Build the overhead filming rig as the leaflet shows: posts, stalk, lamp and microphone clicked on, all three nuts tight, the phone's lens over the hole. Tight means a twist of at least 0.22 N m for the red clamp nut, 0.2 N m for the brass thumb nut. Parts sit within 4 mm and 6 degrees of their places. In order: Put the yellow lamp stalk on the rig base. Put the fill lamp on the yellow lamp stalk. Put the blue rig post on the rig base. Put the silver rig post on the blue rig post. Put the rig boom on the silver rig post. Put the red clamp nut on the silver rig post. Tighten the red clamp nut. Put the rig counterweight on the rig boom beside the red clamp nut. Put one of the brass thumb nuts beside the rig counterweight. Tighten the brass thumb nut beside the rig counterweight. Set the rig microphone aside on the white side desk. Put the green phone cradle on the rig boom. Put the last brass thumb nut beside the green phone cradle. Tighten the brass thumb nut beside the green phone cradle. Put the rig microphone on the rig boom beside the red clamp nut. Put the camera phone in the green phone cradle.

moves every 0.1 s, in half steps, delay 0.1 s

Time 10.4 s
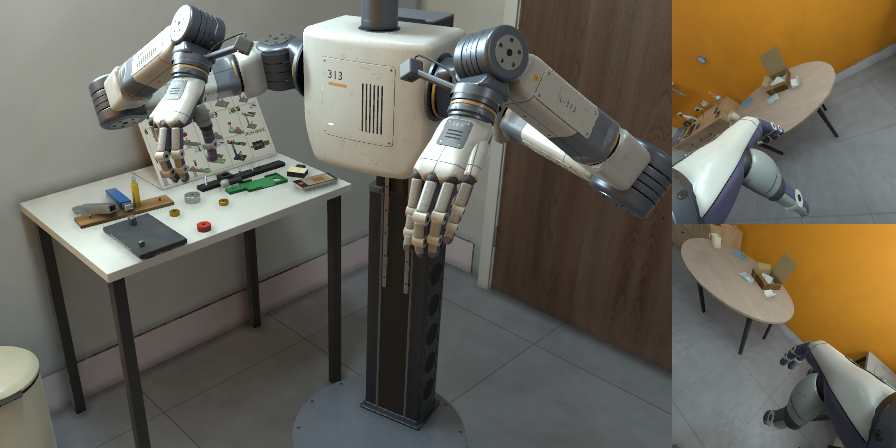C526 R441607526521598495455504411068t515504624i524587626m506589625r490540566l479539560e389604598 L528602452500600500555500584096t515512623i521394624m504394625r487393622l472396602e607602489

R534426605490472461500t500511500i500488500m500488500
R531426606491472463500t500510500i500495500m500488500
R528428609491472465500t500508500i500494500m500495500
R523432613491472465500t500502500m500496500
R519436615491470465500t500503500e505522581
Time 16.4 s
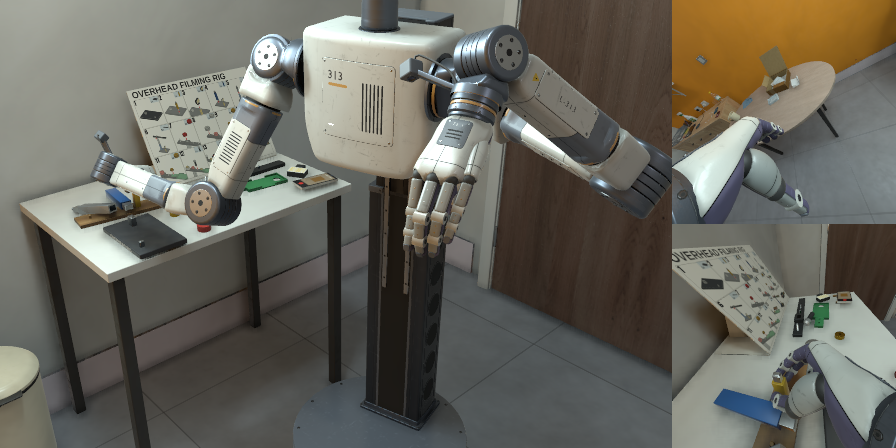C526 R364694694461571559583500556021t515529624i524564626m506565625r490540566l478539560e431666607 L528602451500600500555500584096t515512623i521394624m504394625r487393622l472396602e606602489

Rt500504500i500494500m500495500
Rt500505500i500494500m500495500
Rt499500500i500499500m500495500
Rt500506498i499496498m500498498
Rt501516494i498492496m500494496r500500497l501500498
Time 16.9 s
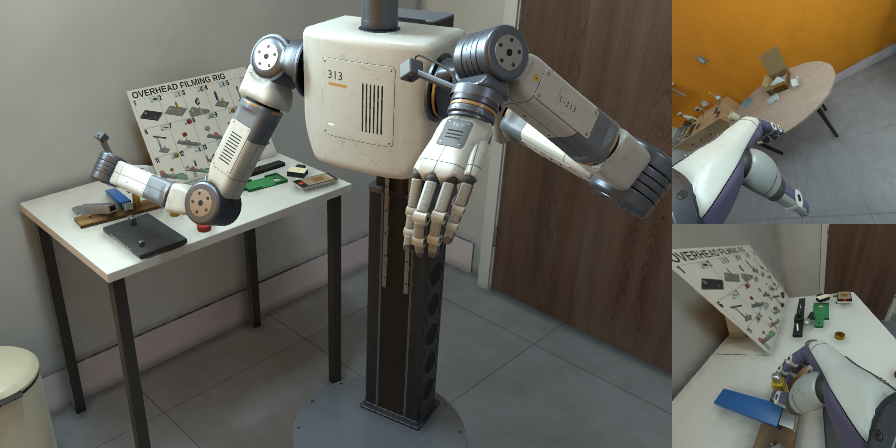C526 R364694694461571559583500556012t515531625i524558626m506559626r490540566l478539560e431666607 L528602451500600500555500584096t515512623i521394624m504394625r487393622l472396602e606602489

Rt503526490i498488495m500491495
Rt503526490i498487495m499489495r500500497l501500497
R500494500r500500497l501500497
R500472500i497487495r500500497
R500450500r500500497l500500498
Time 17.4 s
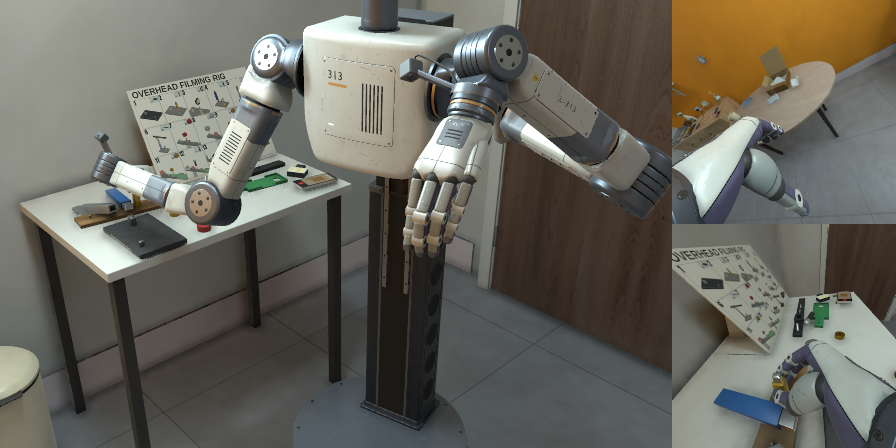C526 R364693694461571559583500556009t515533624i525557625m506559625r490540563l479539557e431666607 L528602451500600500555500584096t515512623i521394624m504394625r487393622l472396602e606602489

R500444500r500500497l500500498e492496496
R500452500e496496500
R500472500r500501497l500501498
R500488500
hold
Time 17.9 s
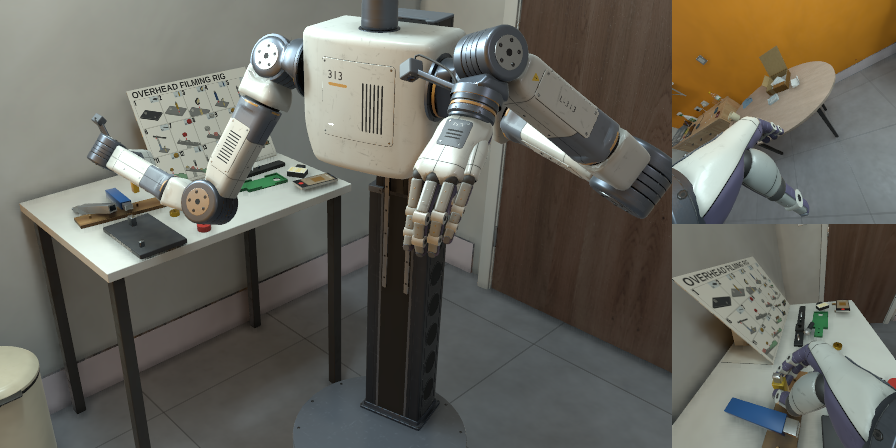C526 R364682694461571559583500556009t515533624i524557625m505559625r490540559l479540554e429665606 L528602451500600500555500584096t515512623i521394624m504394625r487393622l472396602e606602489

Rt504525490r500501499l500501498
hold
R503500503496498506500
R507496508486496514500r499501499l500501499
R513494512475494524500
R520492514466494534500
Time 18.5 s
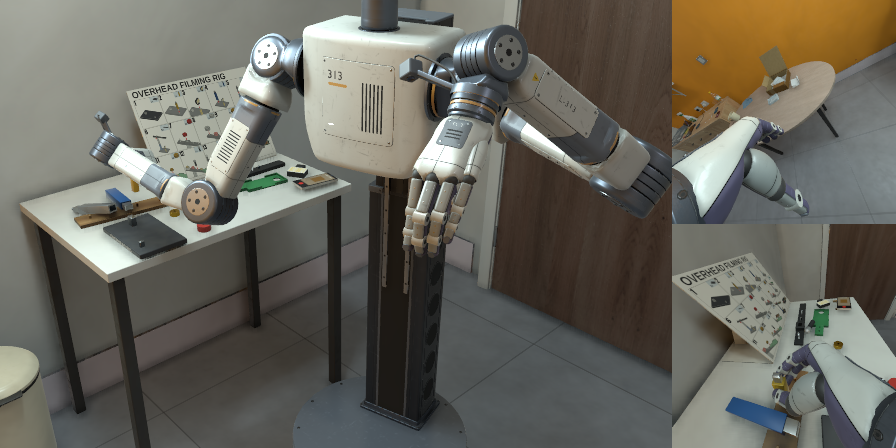C526 R365682695457571555582506557009t515534624i524557625m505559625r490542557l478541551e429665605 L528602451500600500555500584096t515512623i521394624m504394625r487393622l472396602e606602489

R527496509465494545500
R532502501469496554500
R536510489477502558500
R538516475484512559500
R534518460492520558500
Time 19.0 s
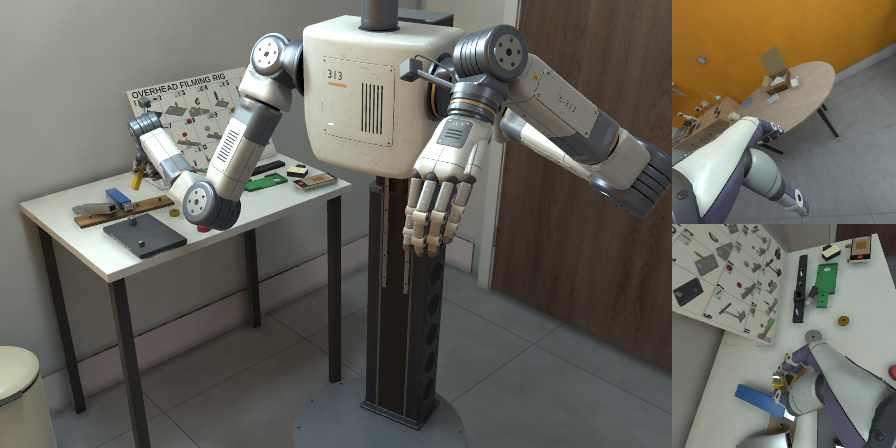C526 R370682695428560536568551552009t515534624i524557625m505559625r490542556l478542551e433664599 L528602452500600500555500584096t515512623i521394624m504394625r487393622l472396602e606602489

R533520445495528557500e551476402
R528516432495538549500e509430373
R524512421492548541500e461376354
R517506413490554529500e427334367
R512502406486558514500
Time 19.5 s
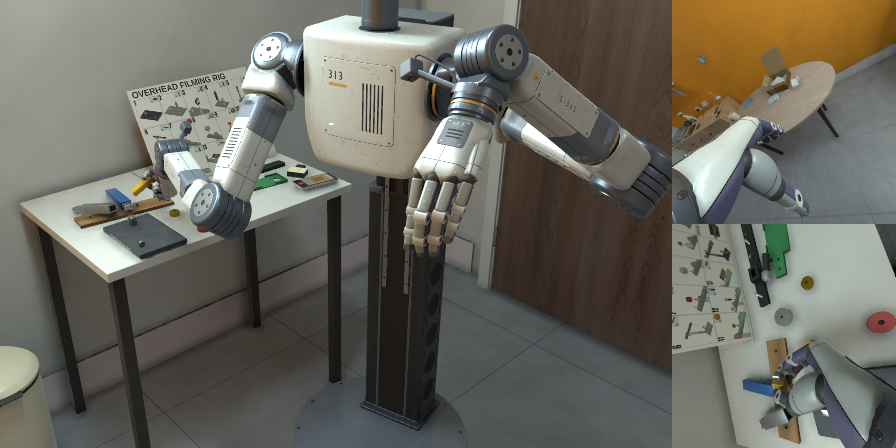C526 R378684682421527555549581532009t515534624i524557625m505559625r490542556l478542551e438652573 L528602451500600500555500584096t515512623i521394624m504394625r487393622l472396602e606602489

R505496411481556501500e406304437
R498490420478550493500e424338473
R494488432478546487500e449386493
R494486436475546479500e458416507
R494484438471548472500
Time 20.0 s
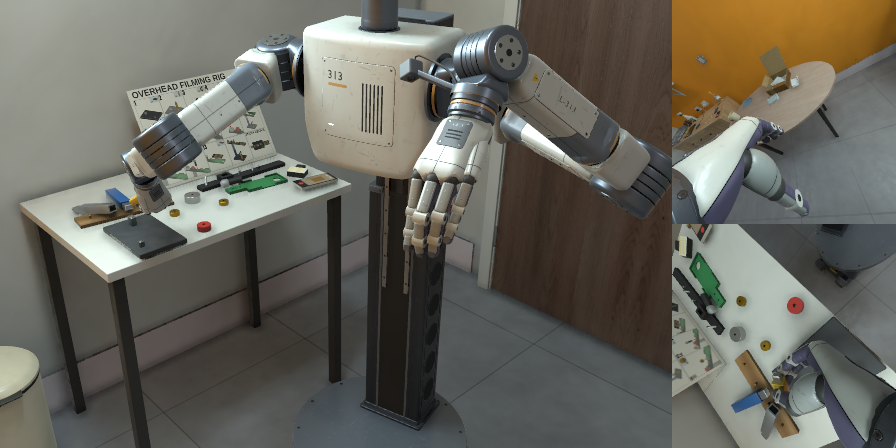C526 R380684662451535579554584496009t515534624i524557625m505559625r490542556l478542551e420611557 L528602451500600500555500584096t515512623i521394624m504394625r487393622l472396602e606602489

R496482442469548467500
R495484446469544462500i497486494m500489495r500501500
R495486451470540458500
R494488455469538456500e440494563
R494490460467534452500e439504572
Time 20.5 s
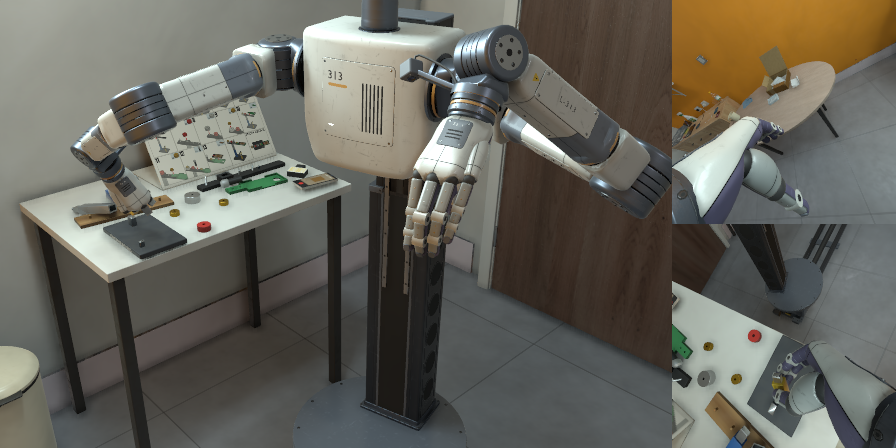C526 R381681646495563577565561454009t515534624i525557625m506559625r490543556l478542551e409600565 L528602451500600500555500584096t515512623i521394624m504394625r487393622l472396602e606602489

R492492462467530452500e440508580
R491494465469528450500e443514587
R491498469471524451500e452522588
R492516477477518460500
R494530485483512472500
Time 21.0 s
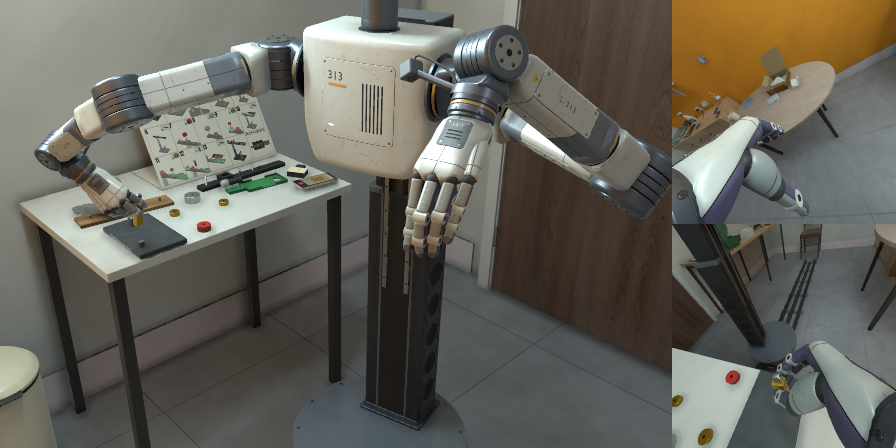C526 R381680635541573554566517426009t515533624i525557625m506559625r490543556l478542551e395602584 L528602451500600500555500584096t515512623i521394624m504394625r487393622l472396602e606602489

R497532492490506484500
R499522498
R500512500499502498500
R501506502
R500504500
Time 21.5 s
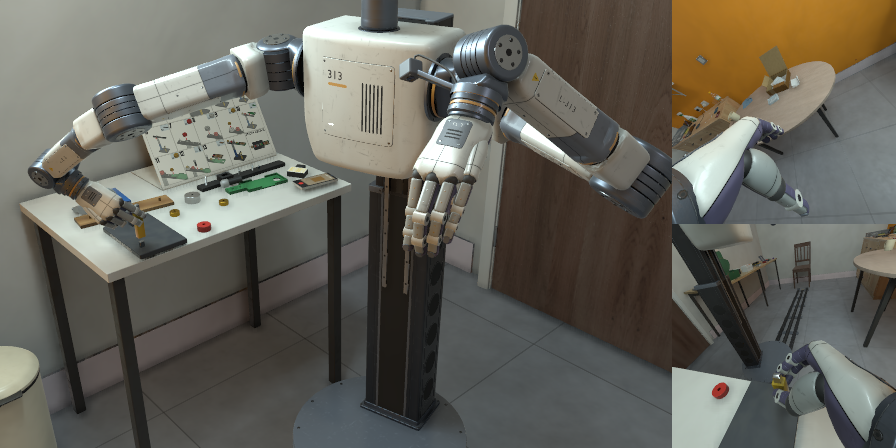C526 R380686633554571546563502422009t515533624i525557625m506559625r490543556l478542551e392610593 L528602451500600500555500584096t515512623i521394624m504394625r487393622l472396602e606602489

R500504500
R500504500t505525490
hold
hold
hold
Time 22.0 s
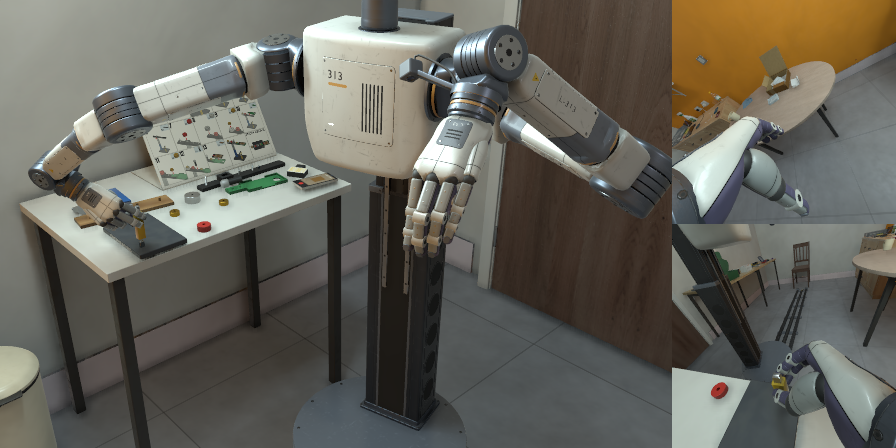C526 R380687633554570546562502422009t516533624i525557625m506558625r490543556l478542551e392610594 L528602451500600500555500584096t515512623i521394624m504394625r487393622l472396602e606602489

R500502500499500503500
R501504497
R501506497499502503500
R502510499
R501512502
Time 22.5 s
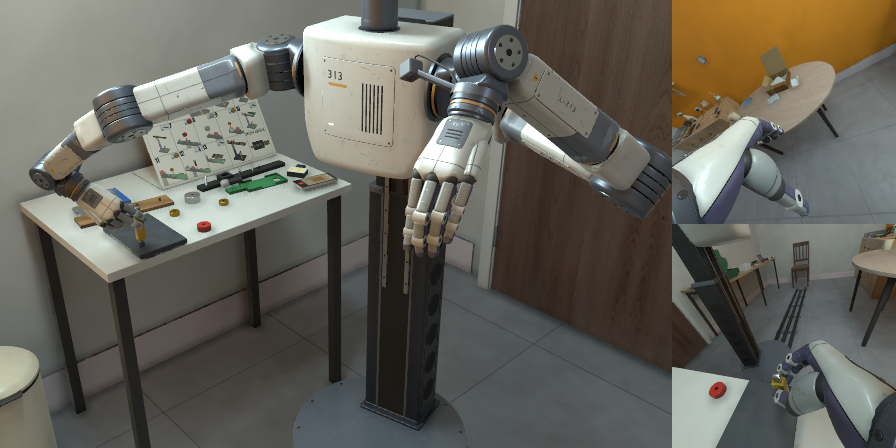C526 R380687633554572545562503421009t516533624i525557625m506558625r490543556l478542551e392610594 L528602451500600500555500584096t515512623i521394624m504394625r487393622l472396602e606602489

R500512500
R500510500
R500510500
R500510500
R500510500
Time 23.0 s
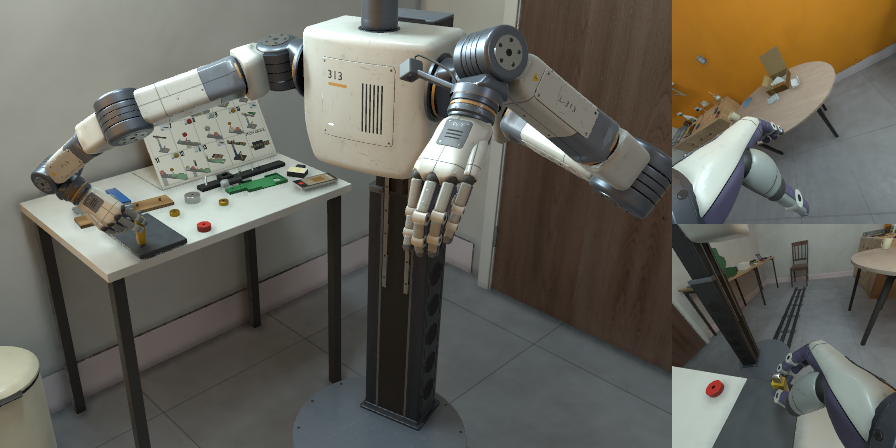C526 R381690633554572544561503421009t516533624i525557625m506558625r490543556l478542551e392612595 L528602451500600500555500584096t515512623i521394624m504394625r487393622l472396602e606602489

R500508500
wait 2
R500500500
hold
Rt505530487i495483493m499487494
R498506501t507543475i494476488m499480489l501500501
